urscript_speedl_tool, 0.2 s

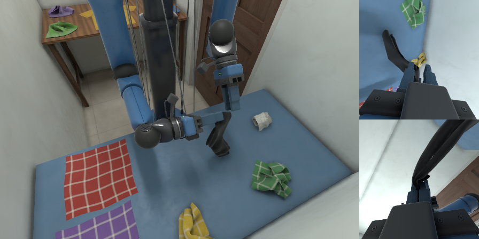R 130 429 342, 94 0 34, -23 73 64, 7. L 178 416 373, 21 71 -67, 23 -71 -67, 24. Base. Camera 1444, 2 79 61, 100 -2 0

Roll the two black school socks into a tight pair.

speedl(in_tool([0.001, 0.001, 0.000, -0.09, 0.02, -0.65]), a=5) # right
rq_move(234) # right
speedl(in_tool([0.050, -0.007, -0.011, -0.08, -0.39, 0.05]), a=5) # left
rq_move(177) # left
set_base([0.000, 0.000, 0.00])
